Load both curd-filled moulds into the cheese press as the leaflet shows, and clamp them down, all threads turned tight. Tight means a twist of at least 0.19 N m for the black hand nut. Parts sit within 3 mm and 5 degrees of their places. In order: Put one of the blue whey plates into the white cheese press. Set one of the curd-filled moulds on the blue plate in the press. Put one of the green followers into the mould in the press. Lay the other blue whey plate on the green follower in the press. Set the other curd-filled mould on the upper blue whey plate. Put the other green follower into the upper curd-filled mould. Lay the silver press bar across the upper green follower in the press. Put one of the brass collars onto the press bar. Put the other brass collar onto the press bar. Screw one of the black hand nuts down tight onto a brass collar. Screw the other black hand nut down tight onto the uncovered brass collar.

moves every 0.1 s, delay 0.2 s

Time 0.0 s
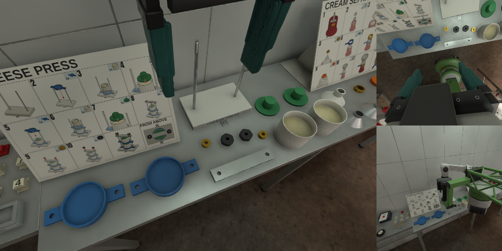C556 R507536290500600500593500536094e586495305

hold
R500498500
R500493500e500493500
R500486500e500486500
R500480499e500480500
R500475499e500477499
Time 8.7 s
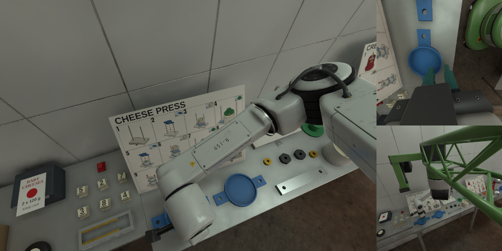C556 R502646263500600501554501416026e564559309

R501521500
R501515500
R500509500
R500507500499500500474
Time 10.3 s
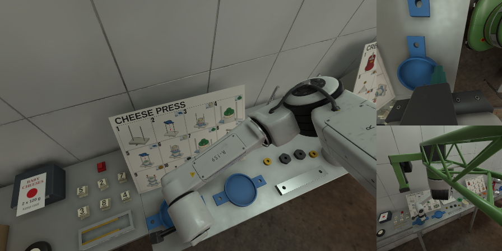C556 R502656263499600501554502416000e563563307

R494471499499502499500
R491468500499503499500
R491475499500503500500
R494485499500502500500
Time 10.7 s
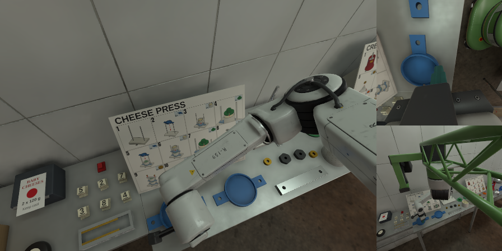C556 R501648262500600500552500415004e563560309

R497493500
hold
hold
hold
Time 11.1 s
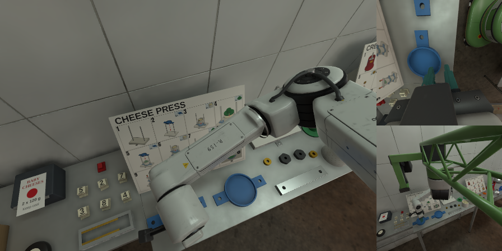C556 R498643262500600500550500413026e562558309

hold
R501512499500498500500
R502525499500497500500
R502531499500497500500
R501529500500498500500
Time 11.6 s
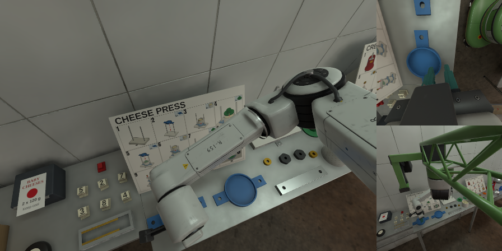C557 R500654261500600500552500415026e562566307

R500523500
R500515500500499500500
R500507499
hold
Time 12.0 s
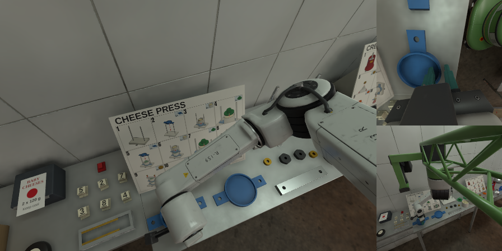C556 R499657262500600500554500416026e560565306

hold
R500500500500500500474
hold
hold
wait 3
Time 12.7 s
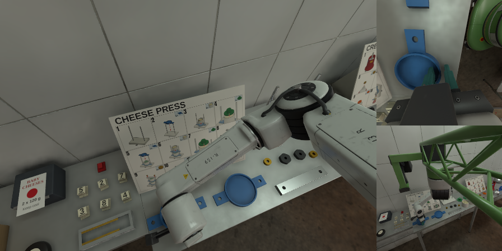C556 R499658262500600500554500416021e560565306

hold
hold
hold
hold
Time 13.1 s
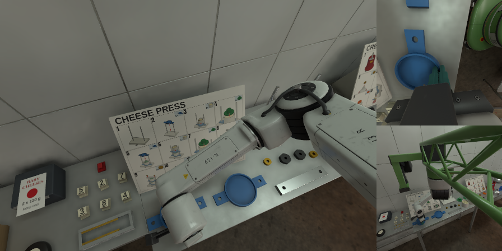C556 R499658262500600500554500416006e560565306

R502488501e506496502
R505475503
R513465509
R522461515500499500500
R532461521
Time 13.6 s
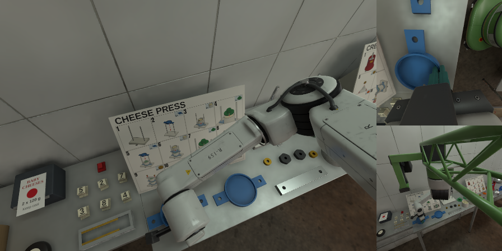C556 R501650264500600500554500416006e564560309

R537464523500499500500
R541469526500498500500
R543472528e551455494
R544474529500498500500e553457487
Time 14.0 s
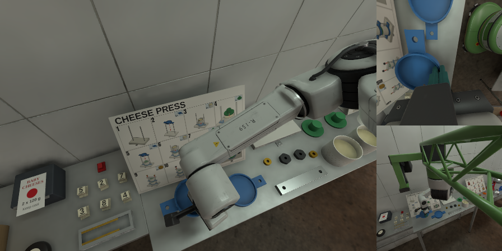C556 R516635273500600500556500417006e582542311

R544475528e551454483
R545475529500499500500e548453478
R545475529500498499500
R544475529
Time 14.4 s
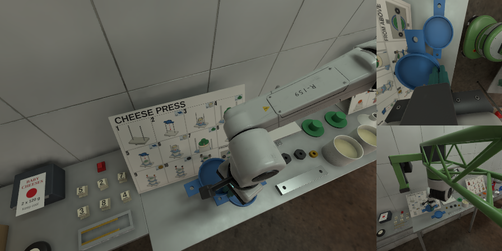C556 R535623285500600500558500418006e603522304

R544476529501498500500
R545475529
R545475529500499500500e534475460
R544475529500498500500e536486457
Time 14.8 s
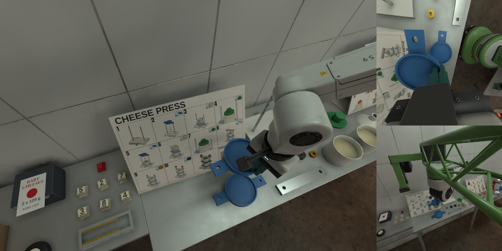C556 R554613297500600500560500420006e619504291

R545475529e529488460
R545475529501498500500
R544476529500498499500
R544475528500498499500
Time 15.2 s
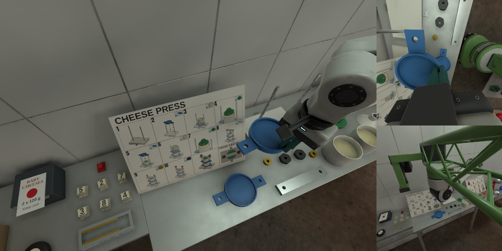C556 R572603309500600500562500421006e631498274

R544475528
R545475529501498500500
R543476528
R538479525500498500500
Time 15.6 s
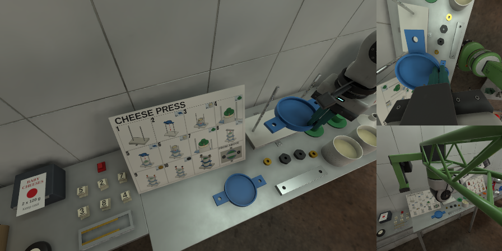C556 R591593321500600500564500423006e635494264

R531483520
R521488514
R513492508
R506496503
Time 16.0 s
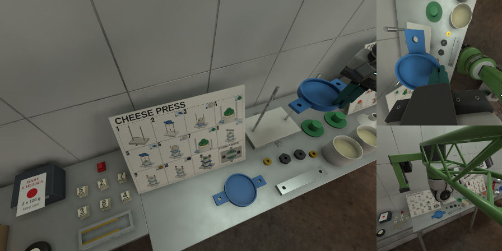C556 R604585330500600499565500424006e637494261

hold
R499499500501500500500
hold
hold
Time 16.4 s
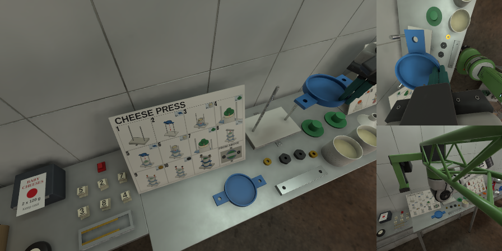C556 R606585330500600500565500424006e637494261

R500500500
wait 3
R494500509500502500500
R488500518500505501500
R483501525500507501500
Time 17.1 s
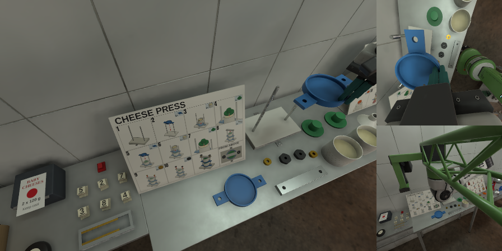C556 R605585332500600500564500423006e636494262

R483501526501507501500
R483501525501507500500
R485502521501506500500
R490504514501504500500
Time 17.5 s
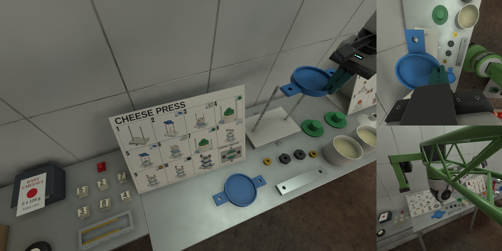C556 R598585342499600500556501417006e632497272

R496507506
R500508501
R500508500
R500508500
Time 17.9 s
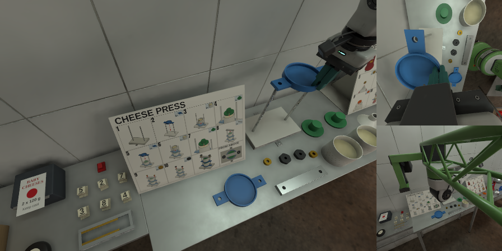C556 R596588346500600501553501415006e630499276

R500508500
hold
R500501500
hold
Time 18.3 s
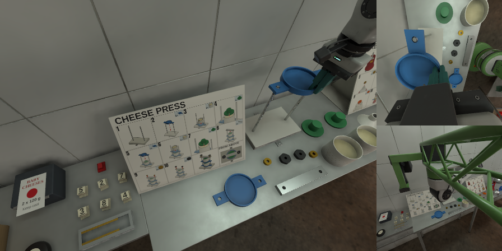C556 R596592346499600501553501416006e630501277

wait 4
R500500499
R500502499499501501500
R500504499
R500505500
R500505500
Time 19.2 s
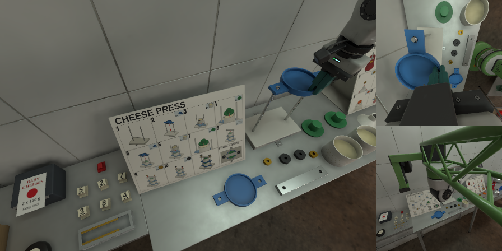C556 R596593346499600500553501415006e630502277

R499505500
R499505500
R500504499
R500504499
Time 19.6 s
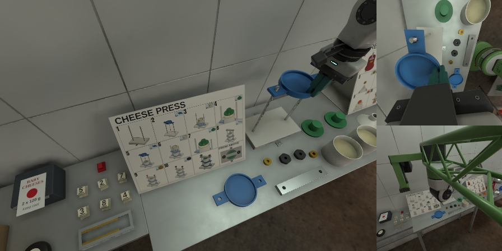C556 R595595346499600500553501415006e630504278

R500504500
R500505500
R500498500
hold
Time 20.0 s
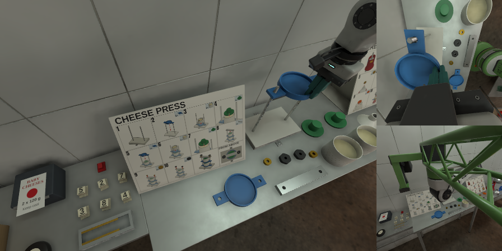C556 R595597346499600500553501415006e630505278

hold
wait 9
R499499498
hold
R501500499
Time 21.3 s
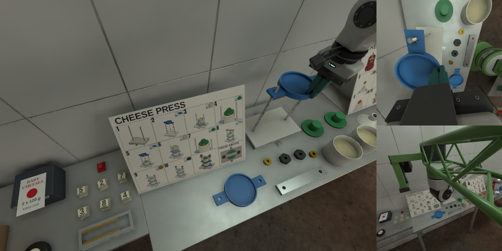C556 R595596346499600500553501415006e630504278

R502500500
R501500501
R499500502
R497500501
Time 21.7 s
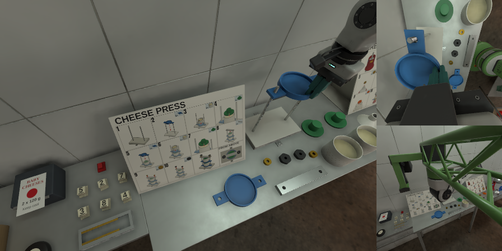C556 R596596346499600500553501415006e630504278

R498500499
hold
R500500499
R500502499
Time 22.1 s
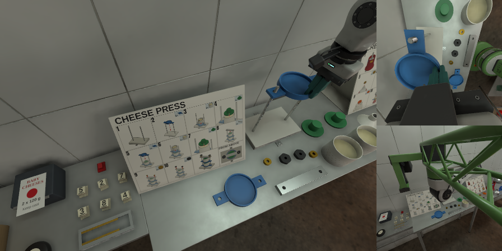C556 R595596346499600500553501415006e630505278

R500504499
R500505499
R500505500
R500499500500500500500
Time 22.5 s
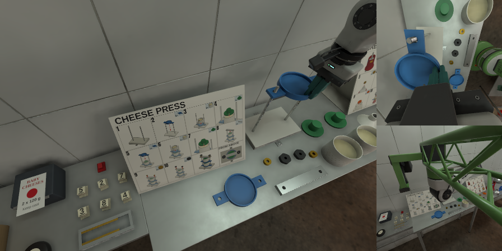C556 R595597346498600500552501415006e630505278

hold
hold
hold
hold
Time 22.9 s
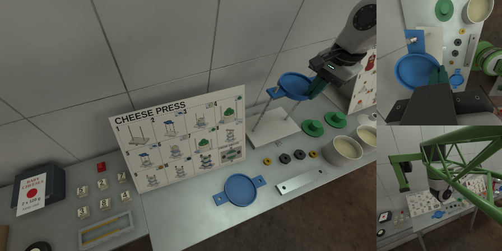C556 R595597346498600500552501415006e630505278

hold
R500499500500500499500
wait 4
R500500499
R499500498
hold
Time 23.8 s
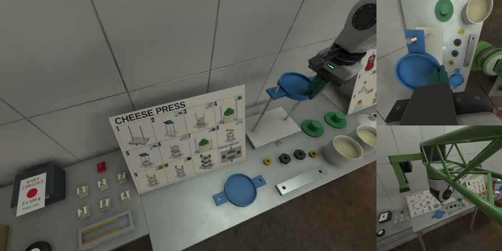C556 R595597346498600500552501415006e630505278

R500500498
R502500499
R501500500
R500500501
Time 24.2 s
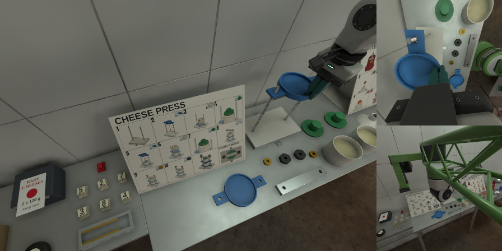C556 R595597346499600501553501415006e630505278

R498499501500500500500
R497499500
R499499499
R500500499
